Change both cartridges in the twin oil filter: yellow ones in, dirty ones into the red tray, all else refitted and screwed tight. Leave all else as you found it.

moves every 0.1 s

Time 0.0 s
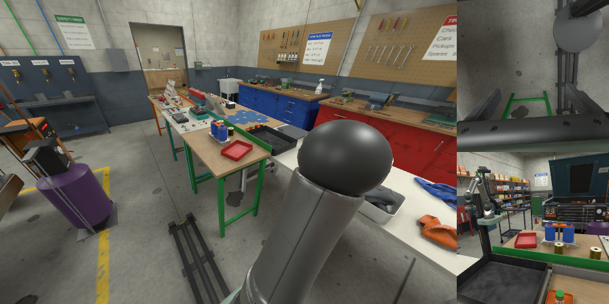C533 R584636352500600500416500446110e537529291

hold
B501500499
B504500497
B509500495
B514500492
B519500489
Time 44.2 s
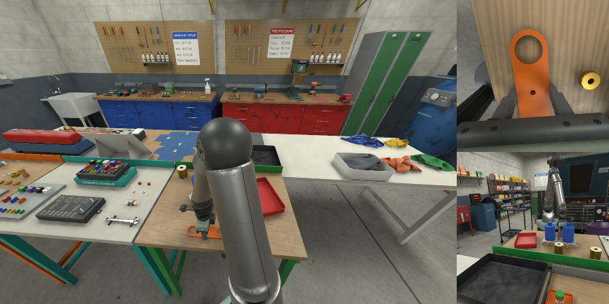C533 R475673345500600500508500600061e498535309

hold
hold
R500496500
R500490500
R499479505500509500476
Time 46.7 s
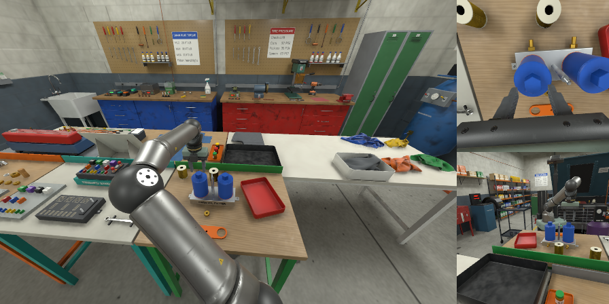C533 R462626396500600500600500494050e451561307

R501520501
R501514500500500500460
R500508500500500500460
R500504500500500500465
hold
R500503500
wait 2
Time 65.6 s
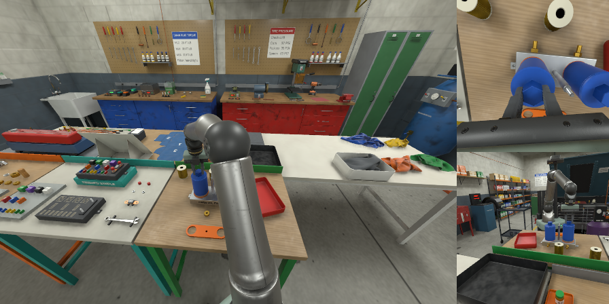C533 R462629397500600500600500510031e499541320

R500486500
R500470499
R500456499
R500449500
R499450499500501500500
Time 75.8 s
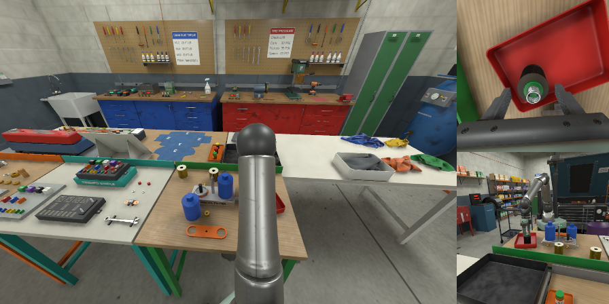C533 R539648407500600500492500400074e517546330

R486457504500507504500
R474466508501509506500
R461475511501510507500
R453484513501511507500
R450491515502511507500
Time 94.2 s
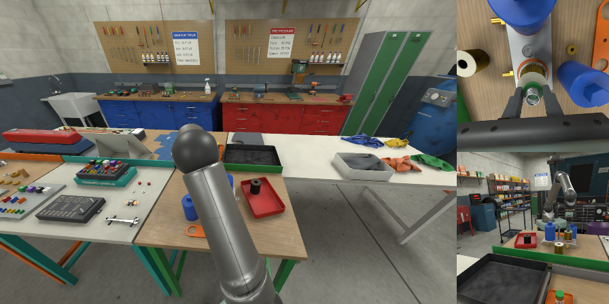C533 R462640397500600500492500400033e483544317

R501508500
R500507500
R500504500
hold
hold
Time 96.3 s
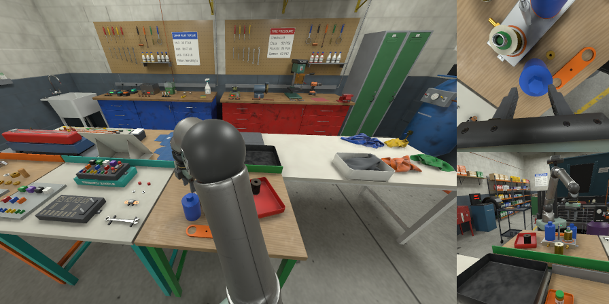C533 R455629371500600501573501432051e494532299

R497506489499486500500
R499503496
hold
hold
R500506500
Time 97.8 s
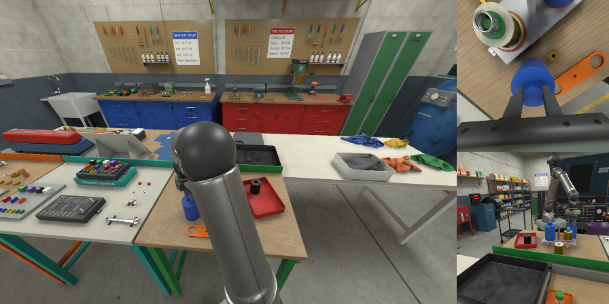C533 R455643369500600500578500437031e490534302

R500500500500500500469
hold
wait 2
R500491500500498500500
R500481501500495500500
R500466502500487500500
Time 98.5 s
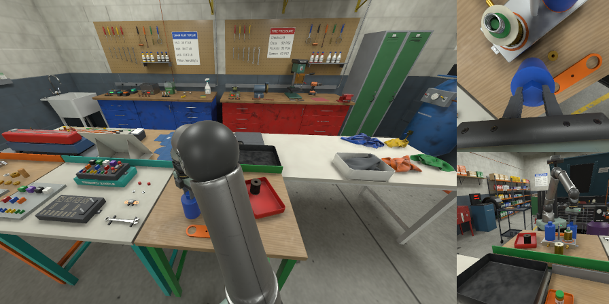C533 R455637369500600500582500442031e491533301

R501454503500479500500
R502448506500475500500
R503448510500473500500
R504449517500473500500
R505451522500474500500
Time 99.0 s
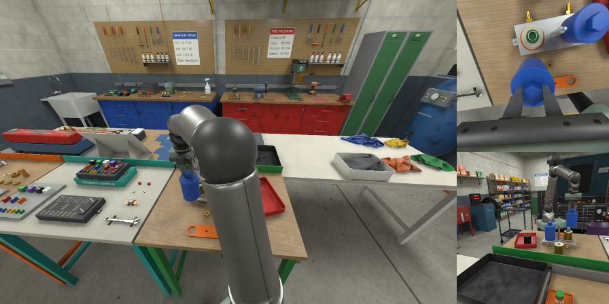C533 R456612374500600500598500483031e498531297

R508458530500474500500
R509467535500474501500
R508483531500480501500
R506496523501487500500
R504502519501490500500e502507517
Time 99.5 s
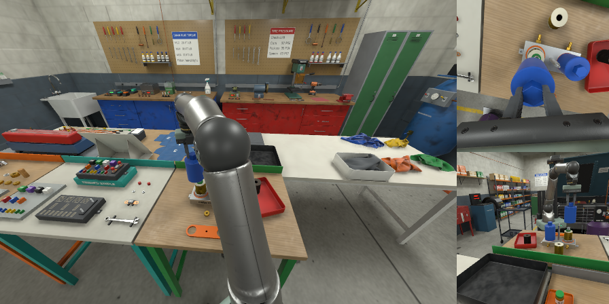C533 R460598390500600500597500525031e497534307

R504503519500490500500e514508523
R505507516500490500500e523508525
R504512511500491500500e525507521
R502510505500494500500e517505513
R500504501500497501500e508502505
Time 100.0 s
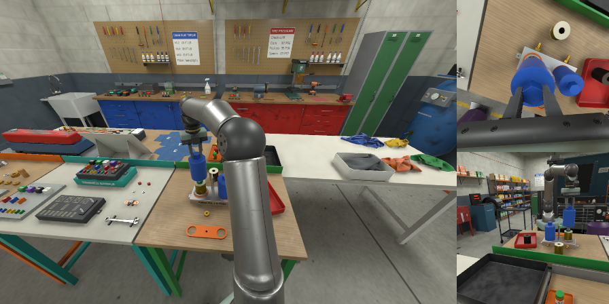C533 R462602397500600500592500539031e506538318

hold
hold
R500507500
R500516500
R500530500
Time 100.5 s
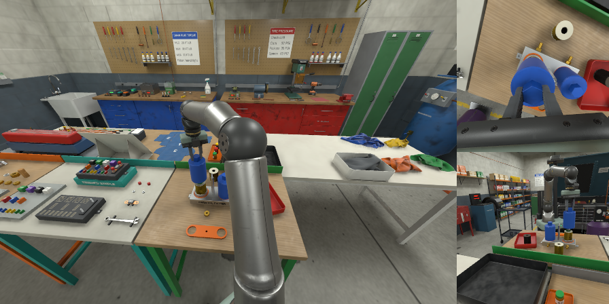C533 R462607397499600500592501539031e507539318

R500541500
R500544500
R500539500
R500529500
R500518500
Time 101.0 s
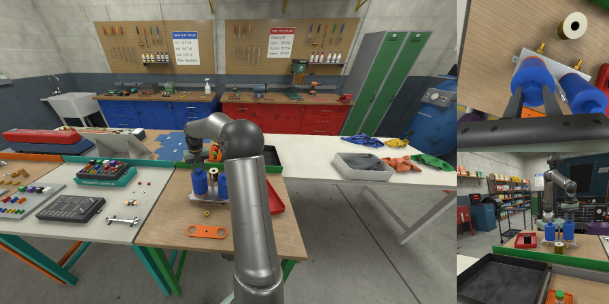C533 R462628397500600500592501539031e507541323

R500512499
R500509499
R500504500
hold
hold
R501503500500515500500
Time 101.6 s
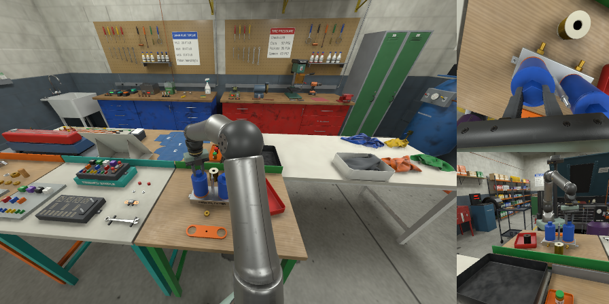C533 R462630397500600500592500539031e506542324

R501503500500531500500
R501503500500544500500
R501503500500554500500
R500503500500559500500
R500503500500560500500
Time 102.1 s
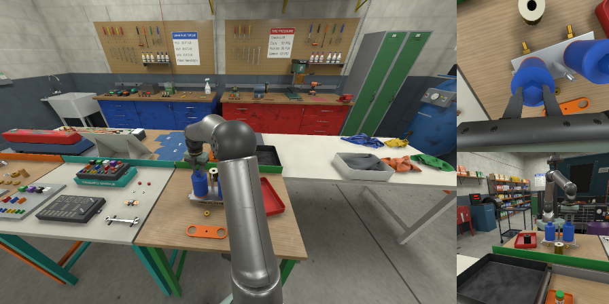C533 R462630397500600500590500457031e502541321

R500503500500560500500
R500503500499559500500
R500503500499560500500
R500503500500560500500
R500503500500560500500
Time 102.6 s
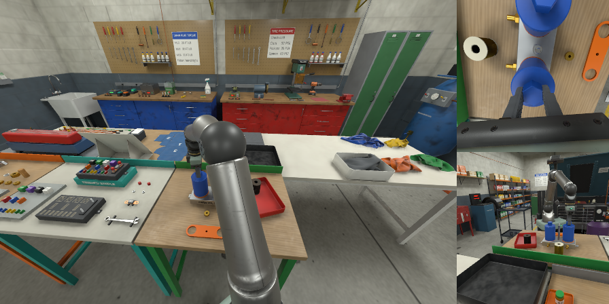C533 R462630397500600500501500400031e496541319

R500502500500560500500
R500502500500559500500
R500502500500559500500
R500502500500560500500
R500502500500560500500
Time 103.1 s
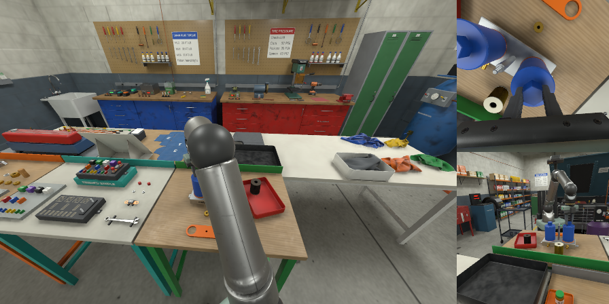C533 R462630397500600500416500446031e490541316

R500502501500560500500
R500502501500560500500e485503495
R500502501500560500500
R500502501500559500500
R500502501500559500500
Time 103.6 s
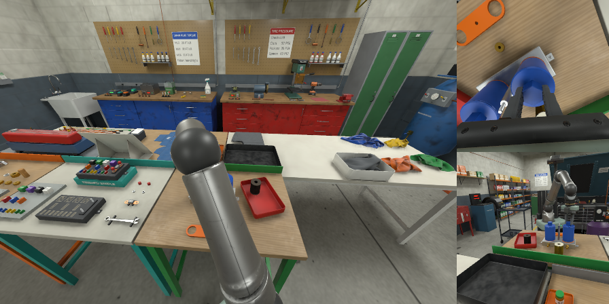C533 R462631397500600500421500562031e483542314

R500502501500560500500
R500502501500560500500
R501502501500560500500
R501502501500559500500
R501502501500559500500
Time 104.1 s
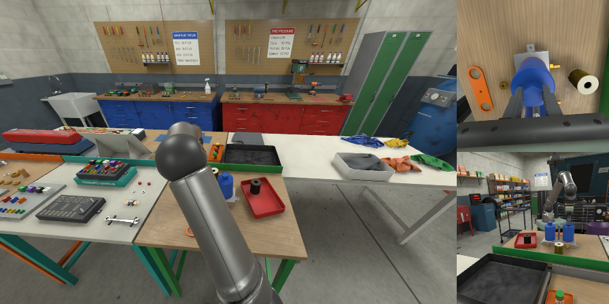C533 R462631397500600500521500598031e476545312

R500502500500560500500e480509495
R500502500500558500500
R500501500500549500500
R500501501500538500500
R500501501500522500500
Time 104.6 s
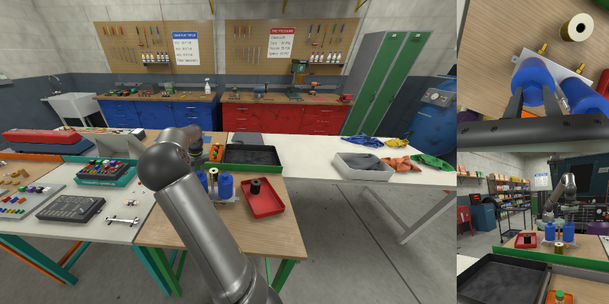C533 R462631397500600500590500544031e467549309

hold
hold
R500502500500500500517
hold
R500501500
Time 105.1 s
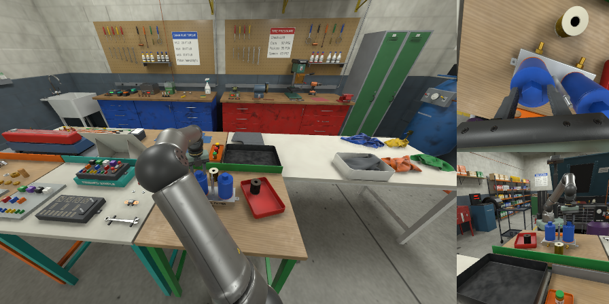C533 R462631397500600500594500533048e467549309

hold
R500500500500498500500
R500500500500488500500
R500500500500475500500
R500499500500459500500
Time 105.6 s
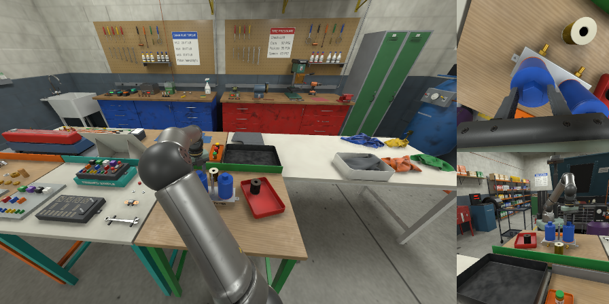C533 R462631397500600500586500551048e468548310

R500499500500447500500
R500500500500442500500
R500500500500441500500
R500500501500441500500
R500500500500441500500
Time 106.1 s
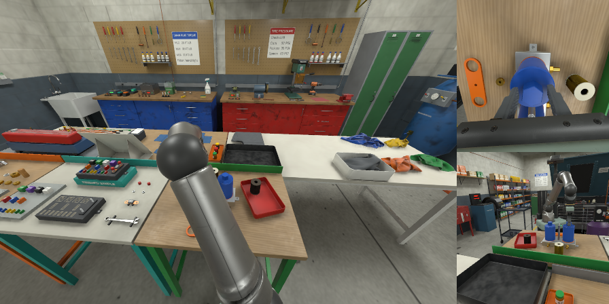C533 R462631397500600500497500600048e477544312

R500500500500441500500
R500499500500441500500
R500500500500442500500
R500500500500442500500
R500500500500441500500
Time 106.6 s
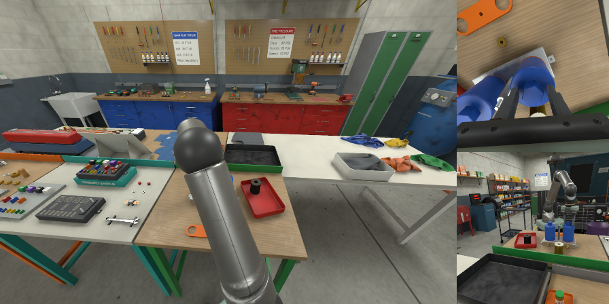C533 R462631397500600500405500530048e485542314

R500500500500441500500
R500500500499442500500
R500500500499441500500
R500500500500441500500
R500499500500441500500
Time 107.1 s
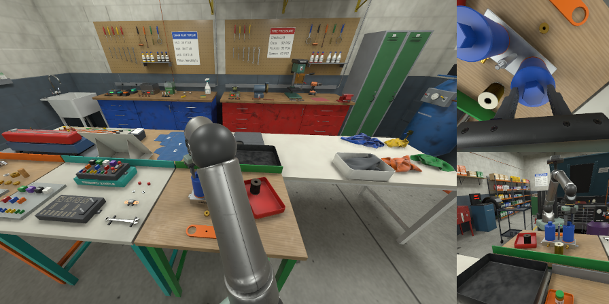C533 R462631397500600500431500427048e491541317

R500499500500441500500
R500500500500442500500
R500500500500442501500
R500500500500441501500e508500503
R501500500500441500500
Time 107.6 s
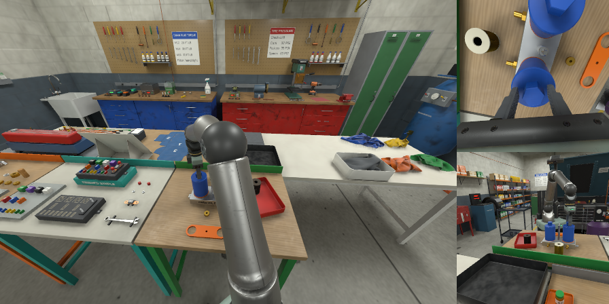C533 R462631397500600500536500407048e497541319

R499500500500441500500
R500500501500441500500
R500500500500441500500
R500500499500441500500
R500500500500444500500
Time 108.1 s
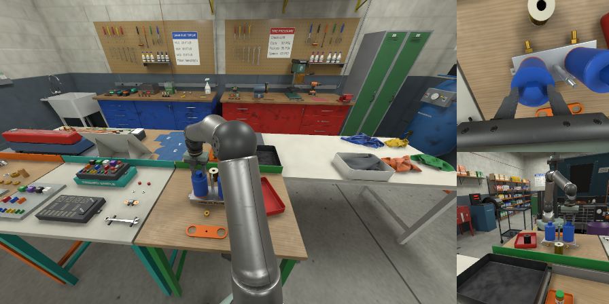C533 R462631397500600500598500481048e503542322

R500500500500454500500
R500500500500466501460
R500501500500482501460
R500500500500494500461
hold
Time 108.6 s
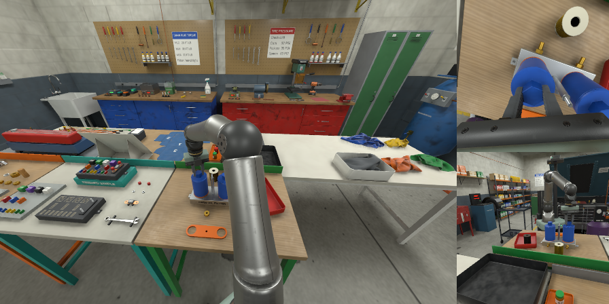C533 R462631397500600500594500533031e506542324

R501500500500503500500
R501500500500513500500
R500501500500526500500
R500501500500541500500
R500501500500553500500
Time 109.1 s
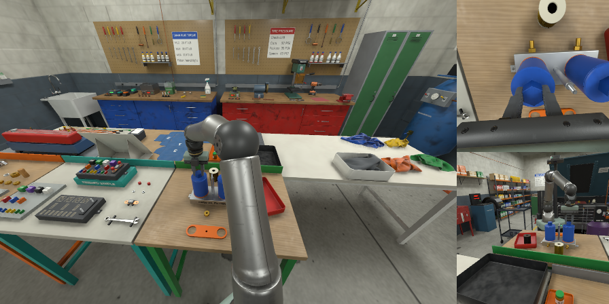C533 R462631397500600500599500485031e504542323

R500501500500558500500
R500501500500559500500
R500501500500559500500
R500501500500559500500
R500501500500559500500
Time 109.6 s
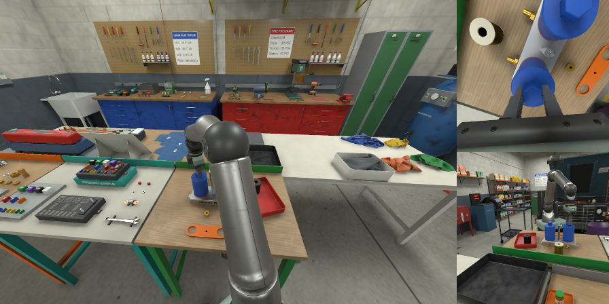C533 R462631397500600500529500404031e498541320

R500501500500559500500
R500501500500559500500
R500501501500559500500
R500501501500559500500
R500501501500559500500
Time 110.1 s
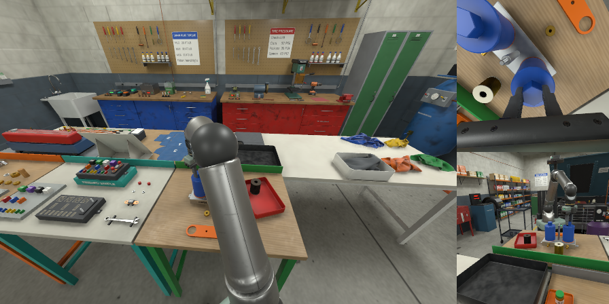C533 R462631397500600500427500432031e492541317

R500501501500559500500
R500501501500558500500
R500501501500559500500
R500501501500559500500e485503496
R500501501500559500500
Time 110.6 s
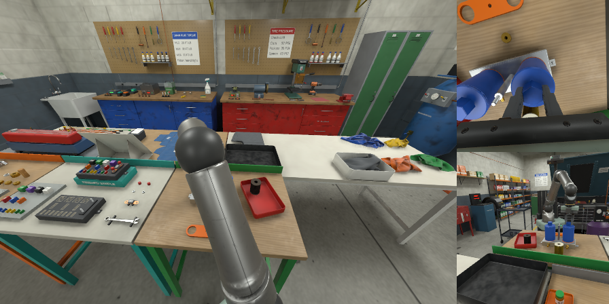C533 R462631397500600500407500537031e485542315

R500501501500559500500
R501501501500559500500
R501501501500559500500
R501501501500559500500
R501501501500558500500
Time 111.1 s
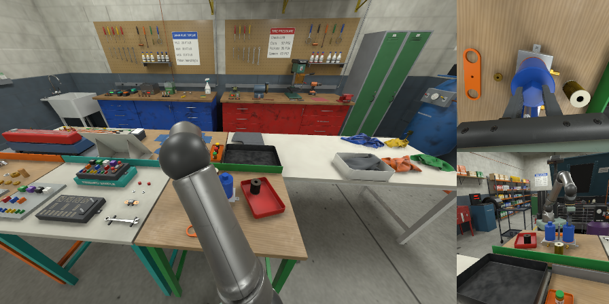C533 R462631397500600500492500600031e478544313

R501501501500558500500
R501501501500559500500
R501501500500559500500e481508495
R501501500500557500500
R501501500500547500500
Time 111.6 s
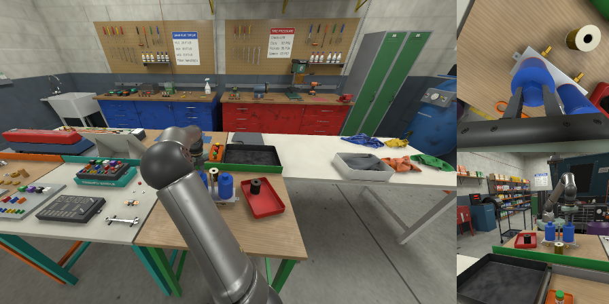C533 R462632397500600500585500553031e469548310

R501501500500534500500
R501501500500518500500
hold
hold
R500501500500499500517
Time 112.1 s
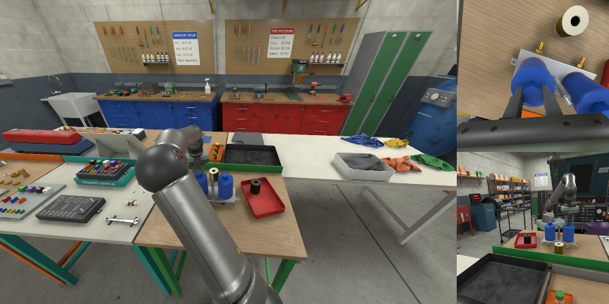C533 R462632397500600500595500532033e466549310

hold
hold
R500500500500500500500
R500500500500498500500
R500500500500487500500
R500500500500474500500
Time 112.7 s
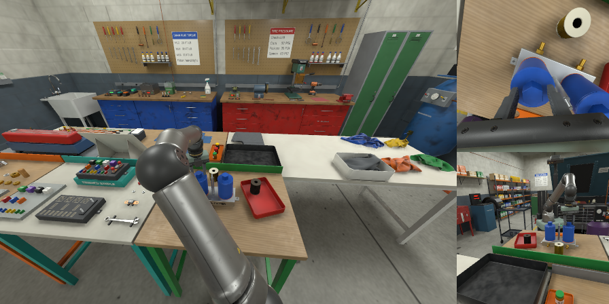C533 R462632397500600500591500540048e467549310

R500500500500459500500
R500500500500448500500
R500500500500442500500
R500499500500441500500
R500500500500441500500
